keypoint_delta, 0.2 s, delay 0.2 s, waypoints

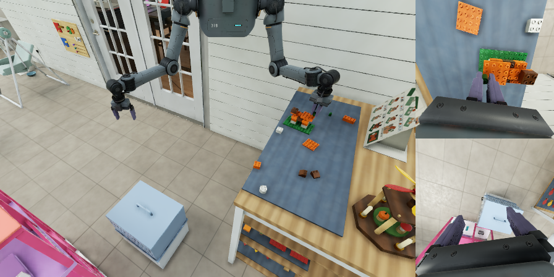R -520 781 1004, 0 100 0, 100 0 -6, 94. L 574 711 918, 1 100 1, -72 0 70, 14. Base. Camera 1698, -2 70 72, 100 2 0

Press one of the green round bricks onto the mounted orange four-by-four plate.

R500500500 L485500486508500487489500509 B500500500
